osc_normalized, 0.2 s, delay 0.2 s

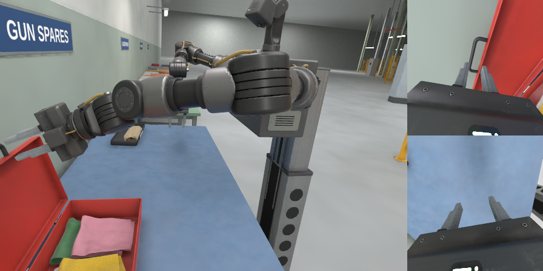R 360 -329 972, 0 0 -100, -100 4 0, 61. L 768 389 1134, 93 -1 -38, -37 1 -93, 28. Base. Camera 501 938 1351, -21 -92 -32, -98 20 7

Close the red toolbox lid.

[0.000, 0.000, 0.000, 0.000, 0.000, 0.000, -0.11, 0.002, 0.003, 0.000, 0.000, 0.000, 0.000, 0.49, 0.000, 0.000, 0.000]
